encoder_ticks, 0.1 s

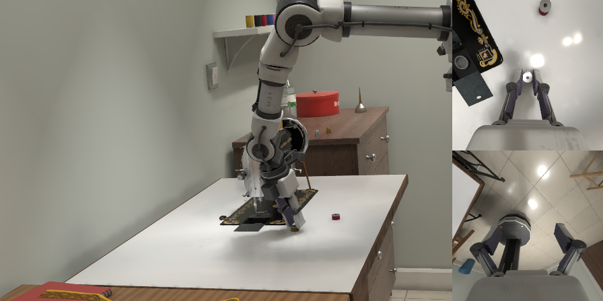R joints 123 0 68 0 -54 0, 679 -248 239, 0 0 -100, 0 -100 0, 96. L joints 117 58 90 -8 -28 -117, 447 514 28, 13 -37 -92, -95 -32 0, 18. Torso joints 688. Camera -1066 1387 498, 89 -42 -16, -44 -89 -9
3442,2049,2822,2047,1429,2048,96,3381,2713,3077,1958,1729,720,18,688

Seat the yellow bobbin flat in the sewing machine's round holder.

3442,2049,2822,2047,1429,2048,96,3402,2723,3081,1923,1725,766,15,688
